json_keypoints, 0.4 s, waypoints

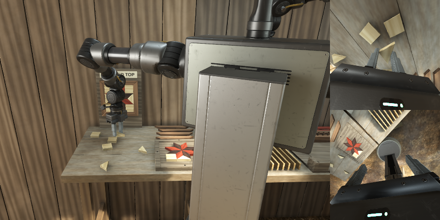R 317 13 453, 0 0 -100, 0 -100 0, 110. L 252 671 79, 0 0 -100, 99 -15 0, 33. Base. Camera -673 -91 654, 83 43 -35, 46 -89 2
{"right": {"points": [316.9, 12.8, 572.7, 316.9, 77.7, 452.6, 316.8, -52.3, 452.8]}, "left": {"points": [252.4, 671.1, 199.5, 278.7, 666.9, 79.5, 225.9, 675.2, 79.5]}, "base": [0.0, 0.0, 0.000]}

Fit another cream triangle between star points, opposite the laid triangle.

{"right": {"points": [316.9, 12.5, 572.7, 316.9, 77.5, 452.7, 316.8, -52.5, 452.7]}, "left": {"points": [327.0, 531.5, 199.1, 337.0, 533.3, 79.1, 316.4, 529.8, 79.1]}}
